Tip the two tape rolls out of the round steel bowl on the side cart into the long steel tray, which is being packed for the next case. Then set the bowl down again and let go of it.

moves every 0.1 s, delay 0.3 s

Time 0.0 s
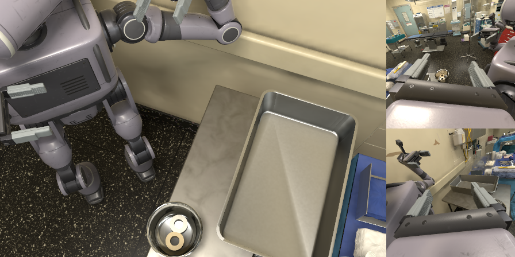C565 R418676347596512526525506403094e329726306 L477663396469512406410530533094e521722442

hold
L502502498
L504506494501500500500
L508512487503500500500
L513519480504499501500
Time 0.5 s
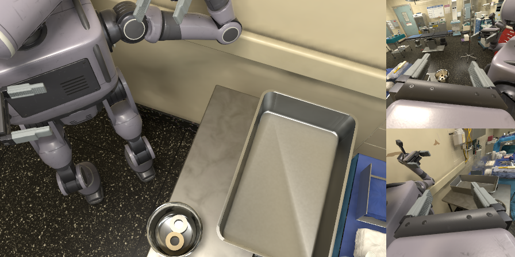C565 R418676347596512526525506403094e329726306 L477663396469512406410530533094e521722442

L518526473504499501500
L520531467505499501500
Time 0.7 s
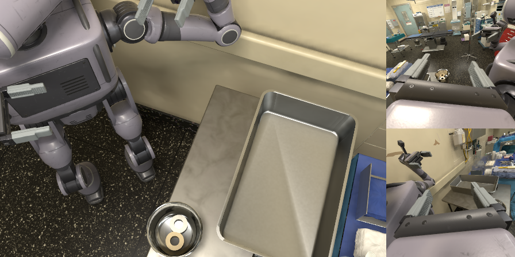C565 R418676347596512526525506403094e329726306 L478664394469513406410530533094e521724441

L519533464507499501500
L517534464507499501500
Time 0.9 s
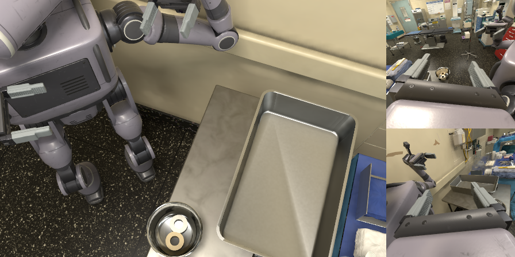C565 R418676347596512526525506403094e329726306 L481669389470516406410528534094e519728440

L515534464506498501500
L513534463506498501500
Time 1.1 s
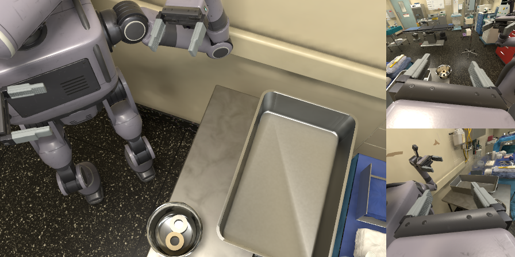C565 R418676347596512526525506403094e329726306 L486677381470520407410525535094e516735438

L511535462507498501500
L509535462507498501500
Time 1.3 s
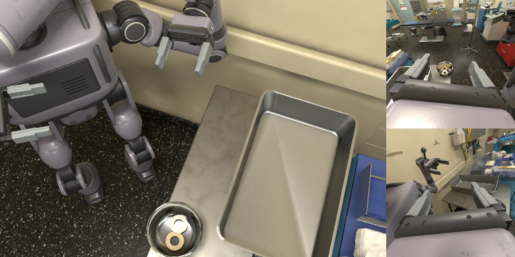C565 R418676347596512526525506403094e329726305 L489685373470525408409523535094e512741437

L506535462507498501500
L503535462507498501500
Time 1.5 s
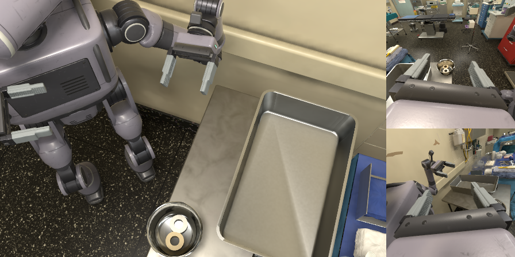C565 R418676347596512526525506403094e329726305 L492693364471529409409520536094e509744437

L501535462507497501500
L498536462508497501500
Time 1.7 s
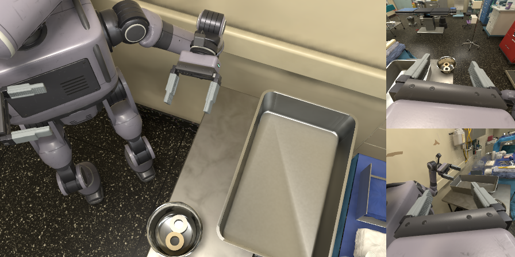C565 R418676347596512526525506403094e329726305 L493701356472534410408518536094e507746438

L494536462508498501500
L491535463507497501500
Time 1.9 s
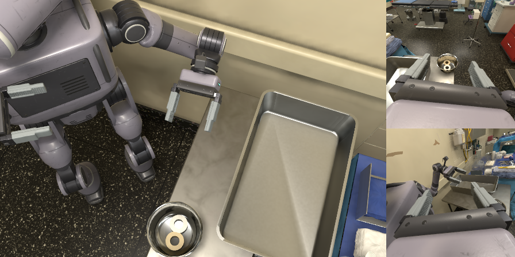C565 R418676347596512526525506403094e329726305 L493709347473539412408515535094e507747437

L488535464507497501500
L485535465507497501460
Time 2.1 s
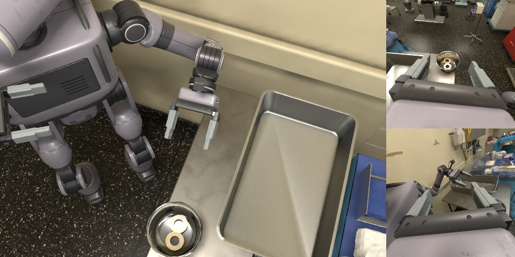C565 R418676347596512526525506403094e329726305 L492717339474544414407512535094e508746436

L482535466507497501460
L479535468507497501460
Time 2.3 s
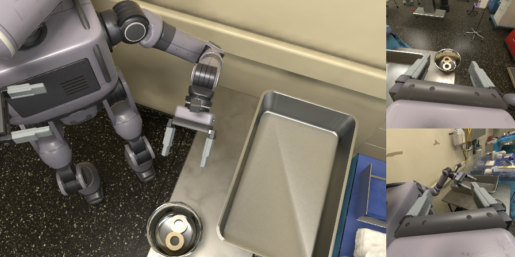C565 R418676347596512526525506403094e329726305 L490726331475549416406510534094e509746432

L476534470507497500467e482514469
L474534471507497500500
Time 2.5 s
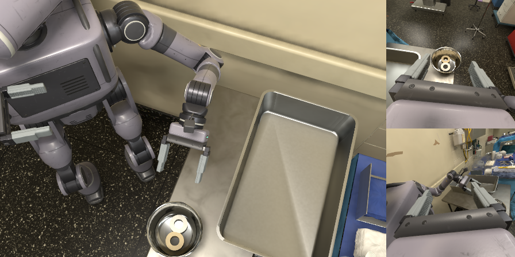C565 R418676347596512526525506403094e329726305 L486734323476553419406508532093e508747426

L474531474507497501500
L475527479506498501500
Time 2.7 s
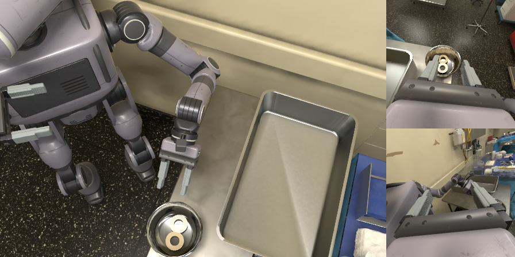C565 R418676347596512526525506403094e329726305 L481742317478558421405506531054e505750420

L480520485504498500500
L487513490502499500500
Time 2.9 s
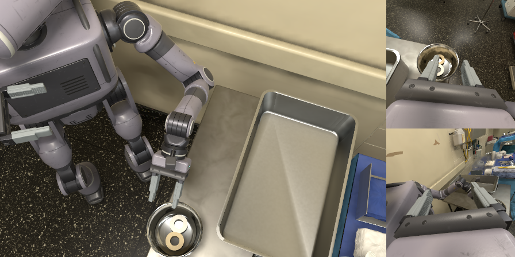C565 R418676347596512526525506403094e329726306 L474749311479562424405504529054e500753413

L493507495501499500500
hold
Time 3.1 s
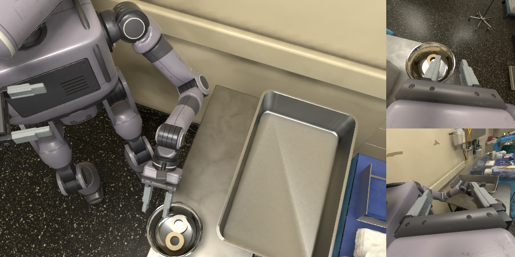C565 R418676347596512526525506403094e329726306 L469755306480565427404502528047e496755407

hold
hold
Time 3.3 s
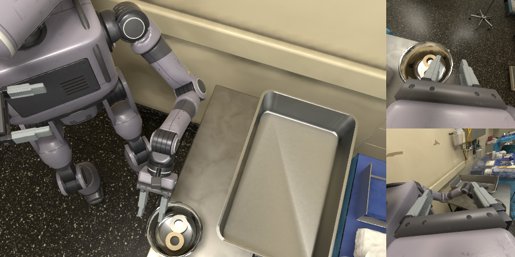C565 R418676347596512526525506403094e329726306 L466757305481566428404502528047e494756405

hold
hold
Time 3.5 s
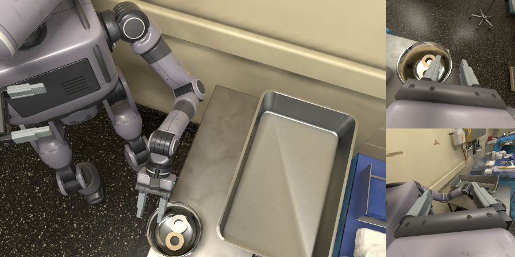C565 R418676347596512526525506403094e329726306 L466758304481566427404502527047e493756405

L501500500
hold
L501500500
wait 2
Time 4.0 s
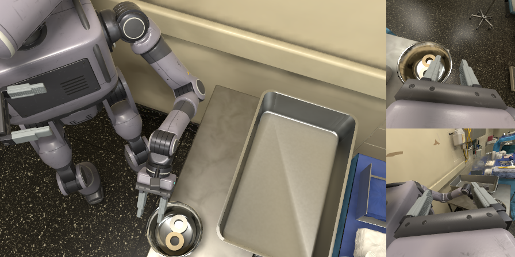C565 R418676347596512526525506403094e329726306 L466758305481566427404502527047e493756405

L500507499
L499515497
L498523494
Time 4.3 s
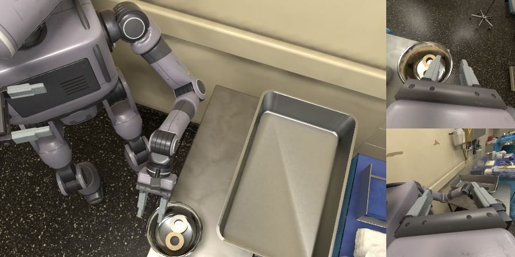C565 R418676347596512526525506403094e329726306 L467758305481566427404502527047e493756405

L498528492
L498528492
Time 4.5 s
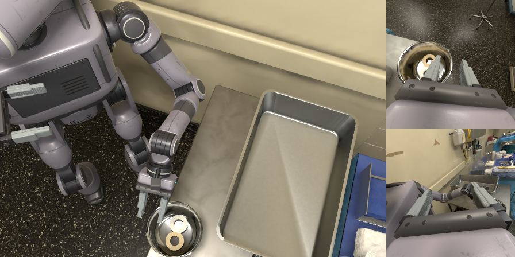C565 R418676347596512526525506403094e329726306 L467759304481566427404502527047e493756405

L499524493
L499517495
